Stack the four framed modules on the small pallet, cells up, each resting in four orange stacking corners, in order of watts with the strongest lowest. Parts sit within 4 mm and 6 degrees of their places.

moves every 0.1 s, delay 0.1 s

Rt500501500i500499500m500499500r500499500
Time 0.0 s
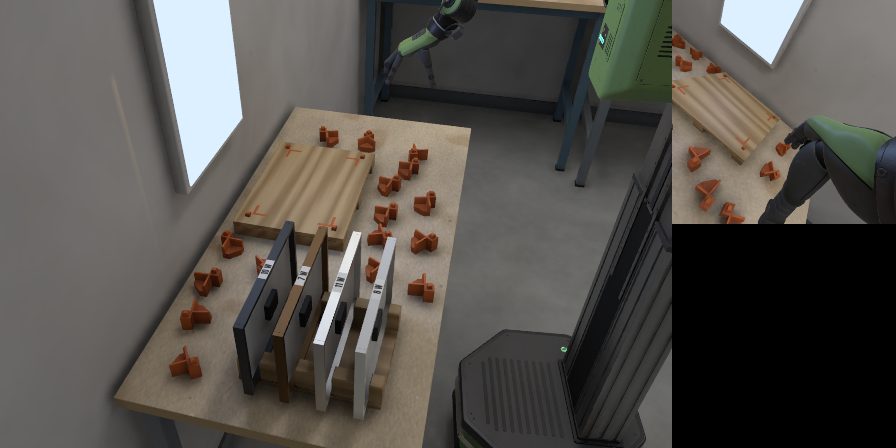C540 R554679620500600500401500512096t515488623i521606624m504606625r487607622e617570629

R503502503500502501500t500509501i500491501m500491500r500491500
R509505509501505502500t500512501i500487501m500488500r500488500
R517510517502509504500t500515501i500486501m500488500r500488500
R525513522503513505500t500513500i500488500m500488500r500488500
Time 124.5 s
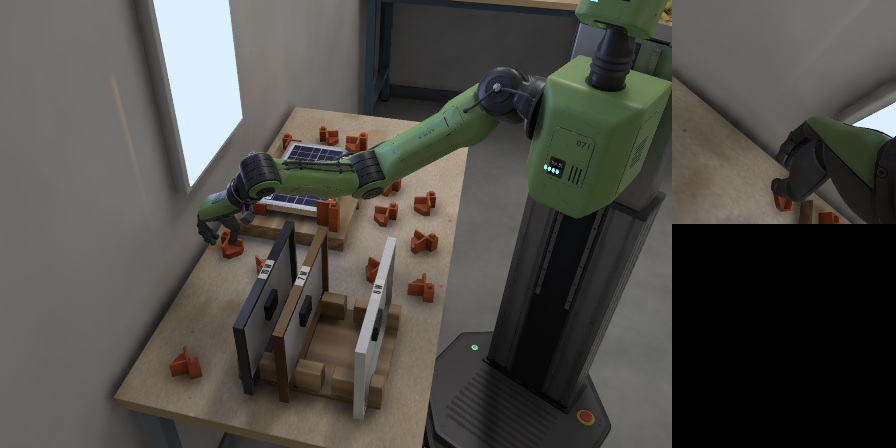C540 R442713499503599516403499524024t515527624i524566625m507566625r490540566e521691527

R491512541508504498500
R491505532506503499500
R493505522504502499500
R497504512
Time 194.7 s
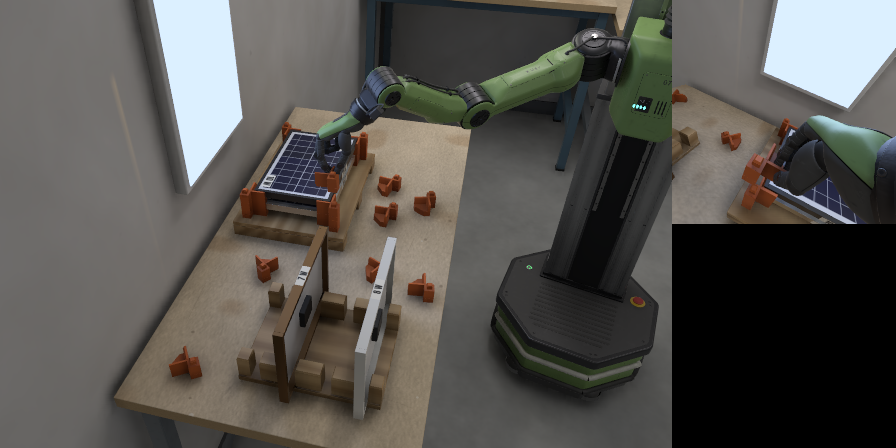C540 R502693536495597476403500523002t515536624i524554625m506553624r490543556e586676579

R500509504503499502500
R501517507505498504500
R501520506504499504500
R501519502503500502500
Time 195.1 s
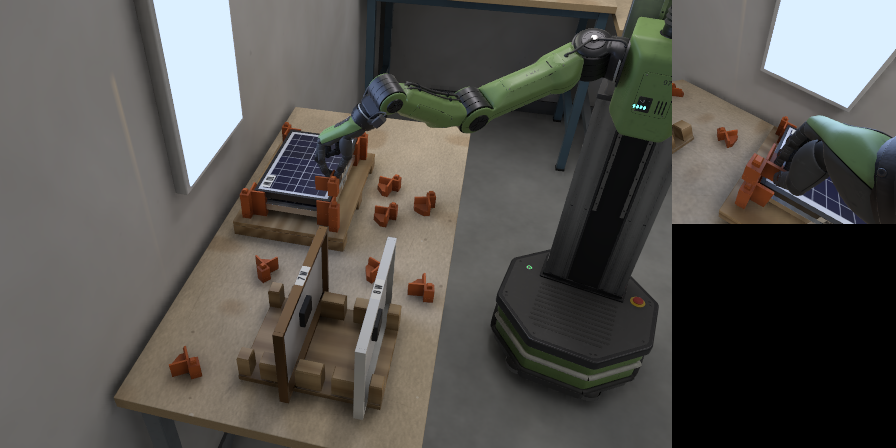C540 R502698538491598480402496521002t515536624i524554625m506553624r490543556e586681581

R501514500
R501510499
R501508499
R501507499
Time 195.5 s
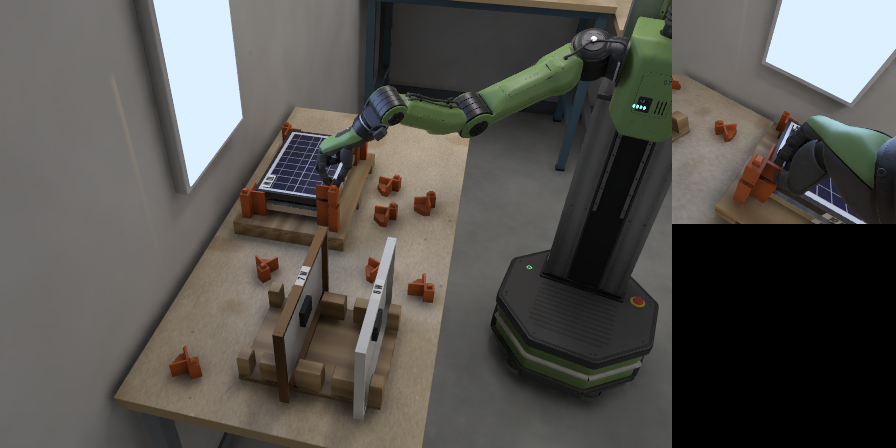C540 R502703539490598482402494521002t515536624i524554625m506553624r490543556e587685583

R501504499
hold
hold
Rt500513496i498494498m499493497
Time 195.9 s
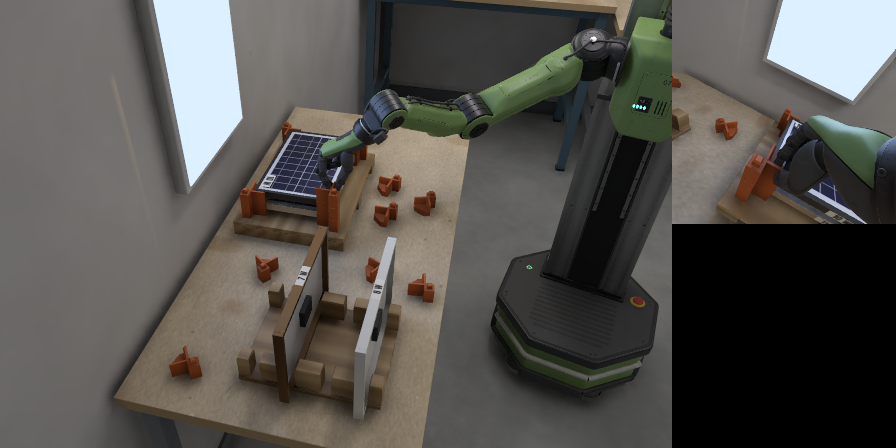C540 R502705538490598482402494521002t516536624i524554625m506553624r490543556e588686583

R500498500t500504499i499498499m500498499
Rt500499500i500501500m500501500
R500497500t500498500i501502500m500502500
R500490500t500497500i500503500m500503500
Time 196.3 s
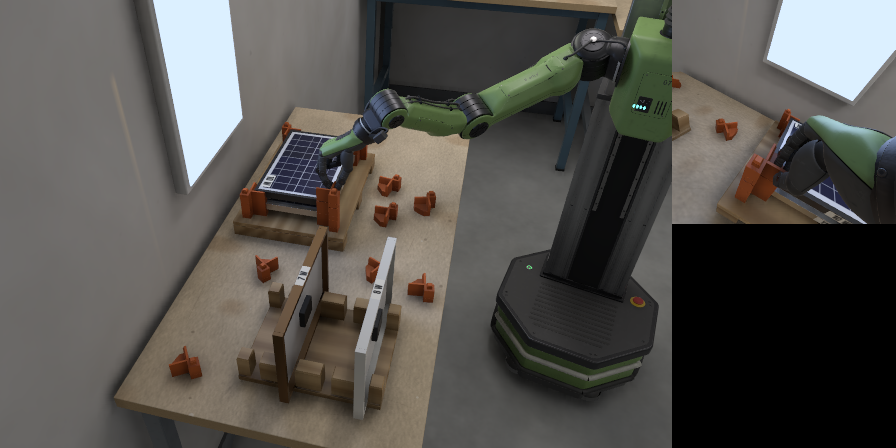C540 R502705538490598482402494521005t515534624i523555625m506554625r490543556e588686583

R502482500500499500500t500496500i500504500m500504500
R512479501501500498500t500493500i500510500m500510500r500498504
R523482501502501497500t500495500m500509501r500497506
R535501504505502496500m500507501r500498507
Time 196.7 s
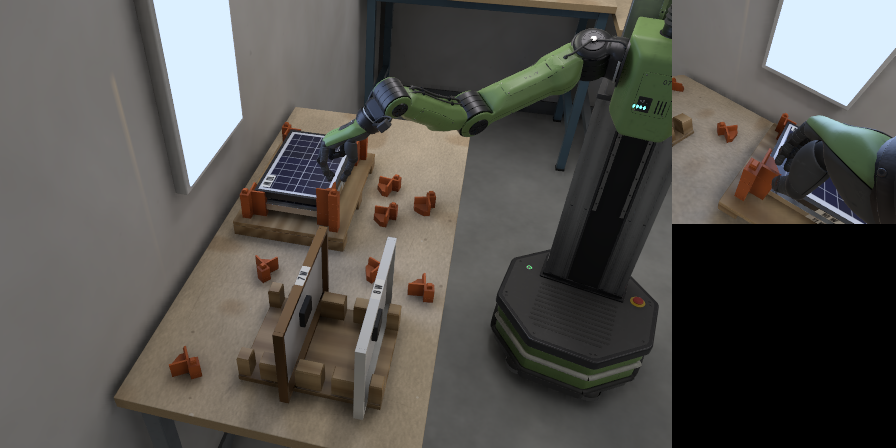C540 R505698539492598483402496521018t515529624i524562625m506561624r490542558e587684582

R543521507507503495500r500499506
R542536509508503496500i500501500r500500504
R538541511507503498500
R534537511506503498500
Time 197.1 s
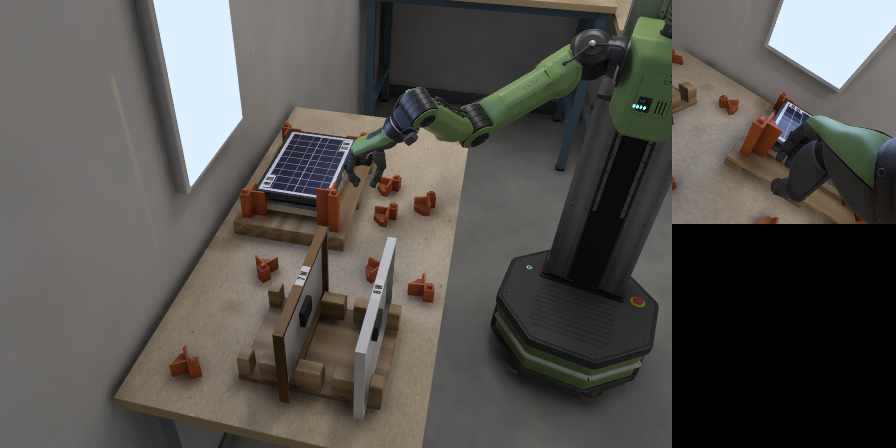C540 R523708542496600493403498525024t515527624i524566625m506566625r490540565e590695587

R530530509505502498500
R523524506503501498500
R515519504502501498500
R508511502
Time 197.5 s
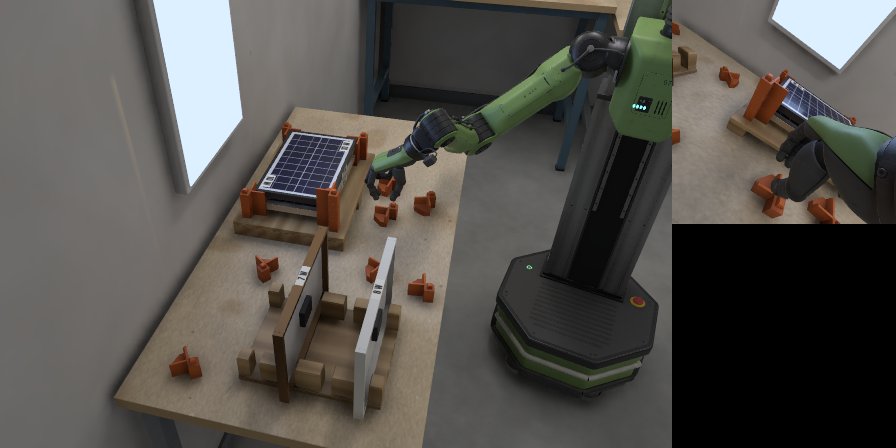C540 R534719546497600498404498527024t515527624i524566625m506566625r490540566e595706595

hold
R501501500
hold
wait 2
R499510499500500499500
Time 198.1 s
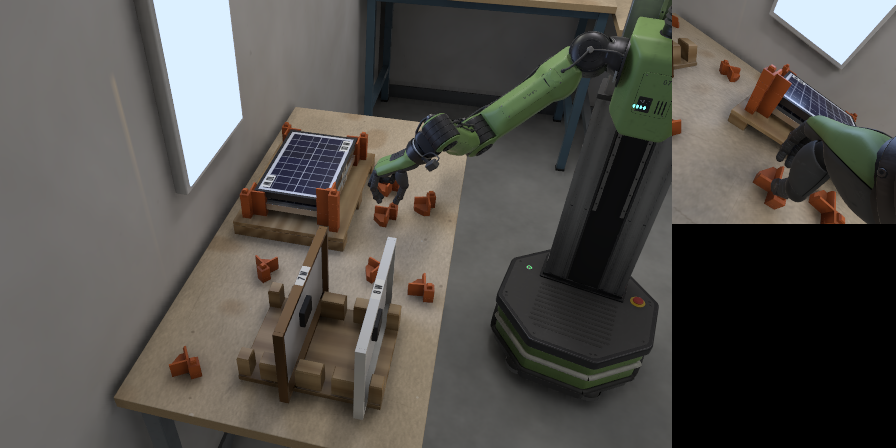C540 R536722547498600499404499528024t515527624i524566625m506566625r490540566e596708596

R499521499
R500526499
R500523500
R500514500
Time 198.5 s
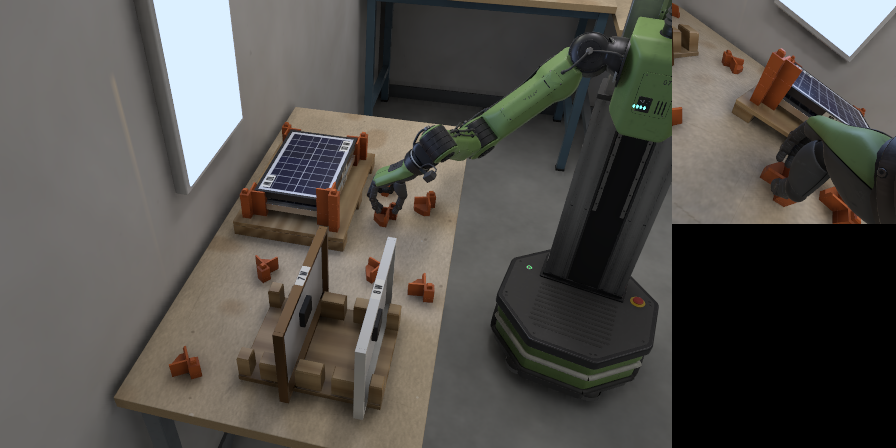C540 R536731546500600499404500528024t515527624i524566625m506566625r490540566e598710597

R500505500500500500500
hold
hold
R500500501500501500500t500505500i500496500m500496500
R500501501500503499500i500495500m500495500
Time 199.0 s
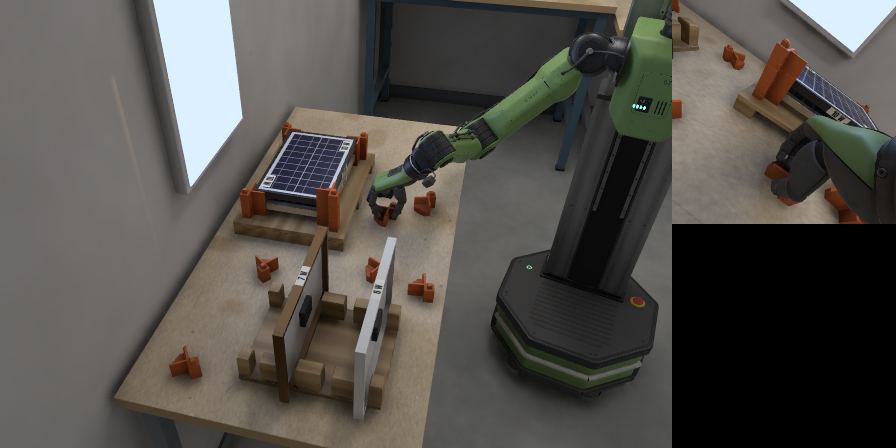C540 R535733546500600499404500528024t515527624i524566625m506566625r490540566e599712597

R500502501t500505500i500495500m500495500
R500502500t500504500i500495500m500495500
Rt500504500i500495500m500495500
R500501500t500504500i500495500m500495500
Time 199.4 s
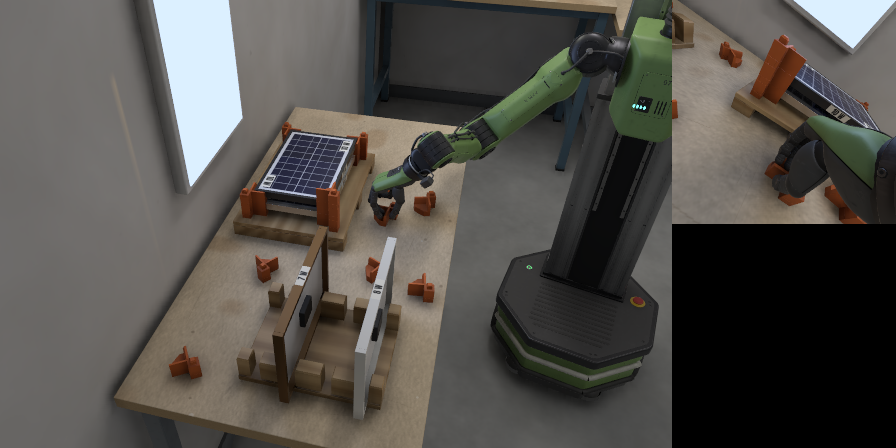C540 R535734547501600499405501530013t515533624i524561625m506560626r490540566e599712597

R500501500t500504500i500495500m500495500
R500502500t499505500i500495500m500495500
Rt500501499i500499499m500499499
R501502500500500500500t501509497i499497498m500497498r500500499
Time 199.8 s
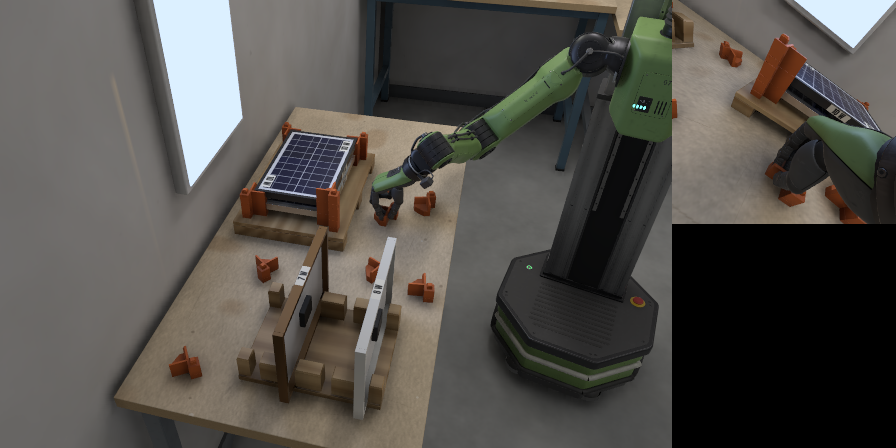C540 R535734547501600499405501530005t515536625i524556626m506555626r490540566e599712597

Rt502517493i498494497m500494496r500500497
R500499500t502521492i498491497m499491496
R500491500t502519493r500500497
R499482499r500500497
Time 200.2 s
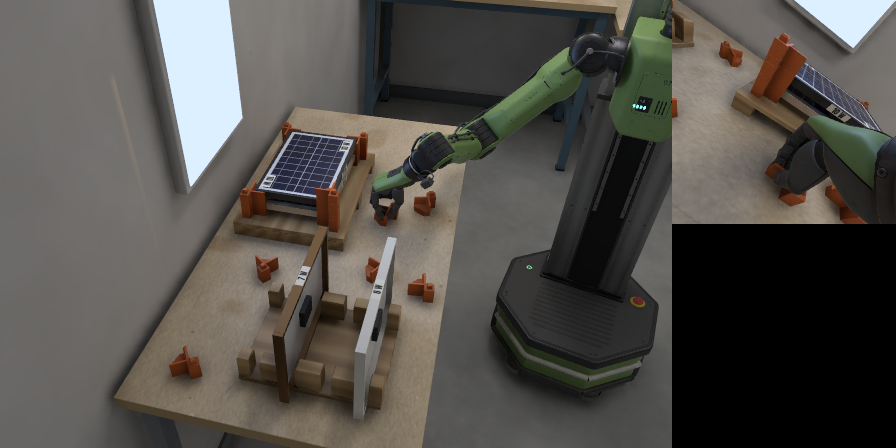C540 R535734547501600499405501530002t516537624i524555625m506555625r490540563e599712597

R494473497500499500500m500491495
R487466495500497500500i498491496r500500497
R478459494501494500500
R470455495501492500500r500501497
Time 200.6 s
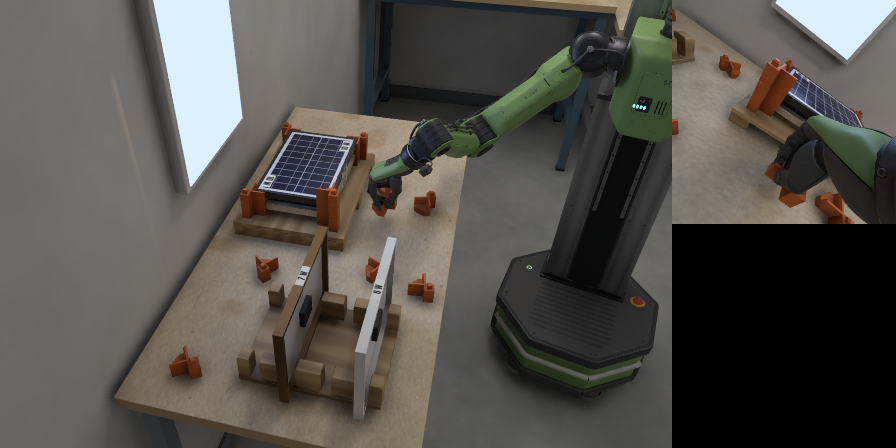C540 R533723546501600499404501528002t516538624i524555625m506554625r490540560e596707594

R469453497500492501500
R472454498499492501500
R476460497499492501500r500501499
R479468496498493501500
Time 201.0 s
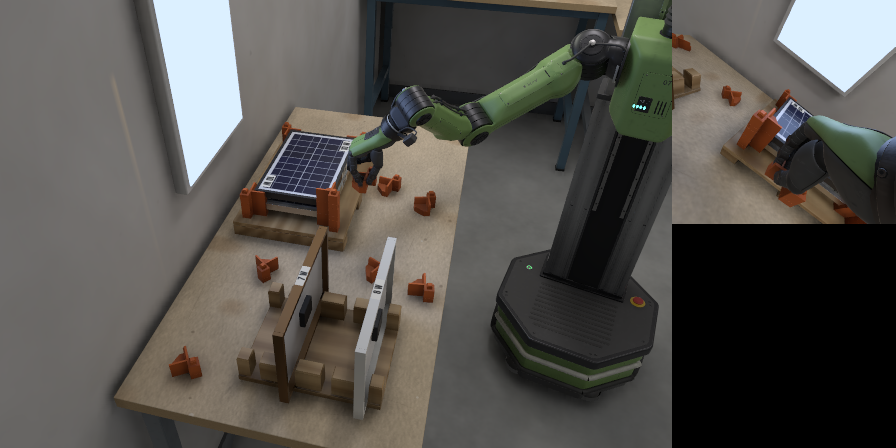C540 R520703544501600499401501517002t516538624i524555625m506554625r490541557e589692586

R483479496498494501500
R487488496499495501500r500501499
R493495497
hold
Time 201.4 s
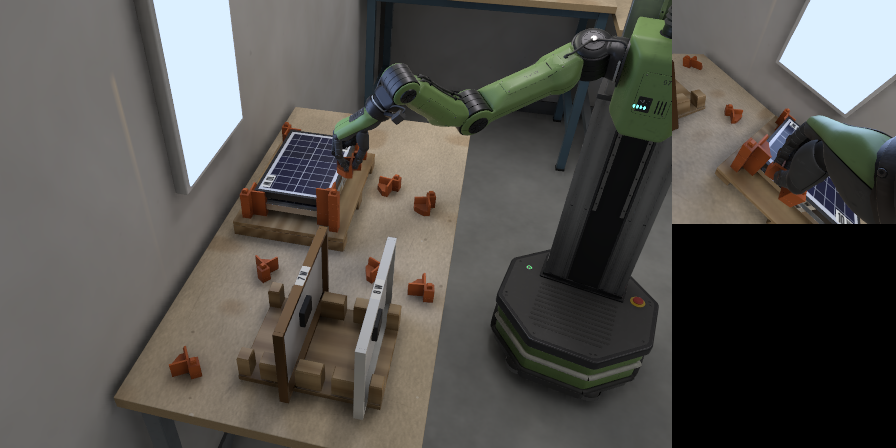C540 R512693542501600497400501507002t516538624i524555625m506554625r490542556e587682582

hold
hold
B496500497
B484500488
